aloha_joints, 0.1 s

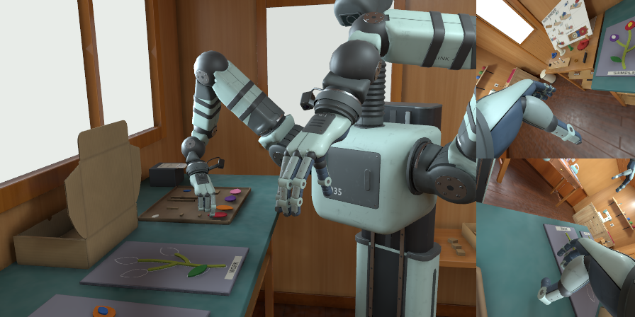R joints 148 25 -80 128 -66 -41 -115, 224 -394 63, 2 1 -100, 42 91 2, 33, tips 13 8 92, 13 71 93, 6 37 63, -8 34 55. L joints 153 30 59 100 69 -19 -23, 504 165 292, 0 0 -100, -100 0 0, 81, tips 13 10 103, 18 -89 104, 3 -89 105, -11 -90 102. Torso joints 679. Base. Camera 971 526 475, -67 -71 -21, -72 69 -3
[2.673, 0.529, 1.035, 1.749, 1.213, -0.332, -0.397, 1.00, 0.013, 0.010, 0.103, 0.018, -0.089, 0.104, 0.003, -0.089, 0.105, -0.011, -0.090, 0.102, 2.578, 0.433, -1.396, 2.240, -1.155, -0.714, -2.012, 0.41, 0.013, 0.008, 0.092, 0.013, 0.071, 0.093, 0.006, 0.037, 0.063, -0.008, 0.034, 0.055, 0.679, 0.000, 0.000, 0.000]

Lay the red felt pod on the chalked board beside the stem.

[2.672, 0.529, 1.035, 1.749, 1.213, -0.331, -0.397, 1.00, 0.013, 0.010, 0.103, 0.018, -0.089, 0.104, 0.003, -0.089, 0.105, -0.011, -0.090, 0.102, 2.639, 0.549, -1.554, 2.173, -1.171, -0.757, -2.029, 0.42, 0.013, 0.007, 0.093, 0.013, 0.071, 0.093, 0.006, 0.037, 0.063, -0.008, 0.034, 0.055, 0.679, 0.000, 0.000, 0.001]
